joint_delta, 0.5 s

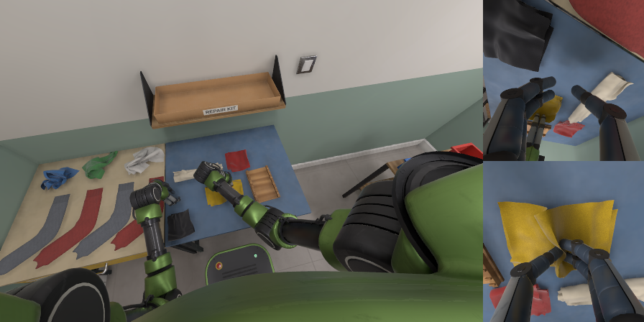R joints -36 14 77 -33 -109 -62, 471 -7 825, 2 5 -100, -4 100 5, 0, tips 0 -8 145, 12 2 146, -12 3 147. L joints 7 -12 115 3 -61 -162, 464 229 891, 8 -24 -97, 94 34 -1, 24, tips 0 21 146, 12 -20 146, -12 -20 146. Torso joints 699. Base. Camera 100 -15 1690, 51 -12 -85, -23 -97 0

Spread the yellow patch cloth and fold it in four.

R506488540510492487501t500528483i500478487m500477487 L500500500500500500501t500501500i500500500m500500500 B500500500
